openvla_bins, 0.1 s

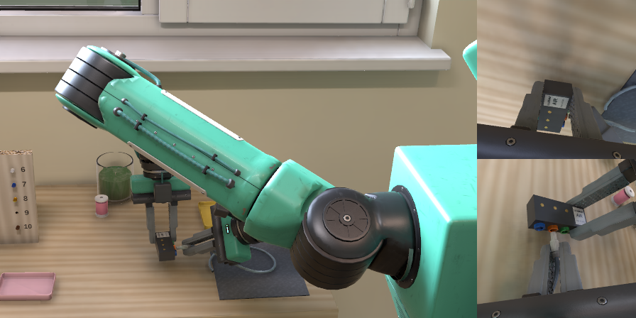R -93 169 1531, -81 33 48, -14 -91 38, 8. L -148 149 1549, 2 98 20, 98 -7 21, 29. Camera 901, 5 -89 -46

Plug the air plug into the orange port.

126 128 127 128 128 128 1 128 128 128 128 128 128 0
